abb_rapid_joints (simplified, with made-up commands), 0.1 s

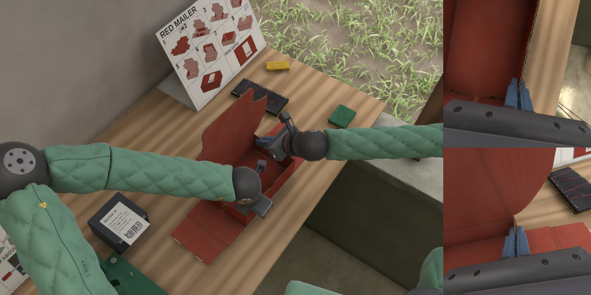R joints 94 68 -108 127 -143 39 59, 739 -256 58, 72 36 -60, 45 -89 0, 2. L joints 114 15 -118 125 -95 45 47, 543 -145 46, 11 -29 -95, -89 -45 3, 3. Torso joints 592. Base. Camera 41 175 1149, 54 -23 -81, -40 -92 0
T_ROB_R: MoveAbsJ [94.1,68.0,-107.7,127.5,-142.6,39.0,59.2], v10, fine, tool0;
T_ROB_R: g_MoveTo 2.2;
T_ROB_L: MoveAbsJ [114.4,15.0,-118.1,124.7,-94.8,45.4,46.7], v10, fine, tool0;
T_ROB_L: g_MoveTo 2.6;
Set_torso [591.5];
Set_base [0.0,0.0,0.0];

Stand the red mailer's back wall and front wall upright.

T_ROB_R: MoveAbsJ [91.9,68.9,-105.8,128.7,-149.0,46.3,68.8], v150, fine, tool0;
T_ROB_R: g_MoveTo 0.5;
T_ROB_L: MoveAbsJ [113.3,17.0,-118.1,121.9,-89.7,44.5,30.2], v150, fine, tool0;
T_ROB_L: g_MoveTo 0.4;
